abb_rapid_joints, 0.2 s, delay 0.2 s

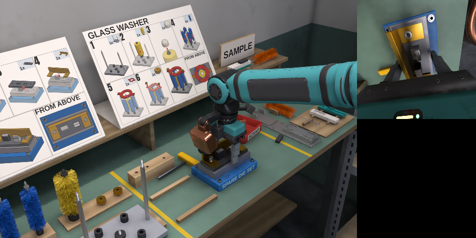R joints -2 6 103 0 71 -90, 701 22 65, 0 0 -100, -100 -4 0, 68. Camera 18 713 749, 69 -53 -50, -62 -78 -4
MoveAbsJ [-2.0,5.8,103.2,-0.2,71.0,-90.1], vmax, fine, tool0;
g_MoveTo 67.8;

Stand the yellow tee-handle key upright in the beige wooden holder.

MoveAbsJ [-1.1,5.1,98.1,3.6,76.9,-92.0], vmax, fine, tool0;
g_MoveTo 55.4;
